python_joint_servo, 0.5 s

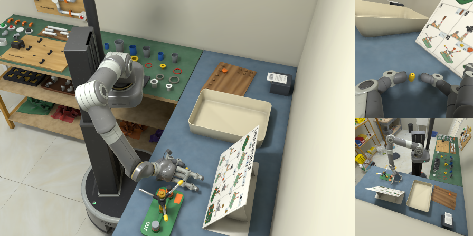R joints 99 65 24 110 37 54 -94, 381 -336 31, 79 39 -48, 52 -84 16, 30, tips 0 -28 158, 30 123 159, 0 25 160, -30 125 157. Torso joints 827. Base. Camera 337 -1371 1413, 0 70 -71, 100 -1 0
arm.servo_j([1.727, 1.139, 0.417, 1.925, 0.649, 0.943, -1.640])
arm.gripper.move(0.030)
arm.move_thumb(0.000, -0.028, 0.158)
arm.move_index(0.030, 0.123, 0.159)
arm.move_middle(0.000, 0.025, 0.160)
arm.move_ring(-0.030, 0.125, 0.157)
torso.move(0.827)
base.move(0.000, 0.000, 0.000)

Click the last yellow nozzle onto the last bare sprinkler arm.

arm.servo_j([1.734, 1.113, 0.415, 1.934, 0.634, 0.965, -1.631])
arm.move_index(0.030, 0.125, 0.157)
arm.move_middle(0.000, 0.026, 0.160)
arm.move_ring(-0.030, 0.126, 0.156)
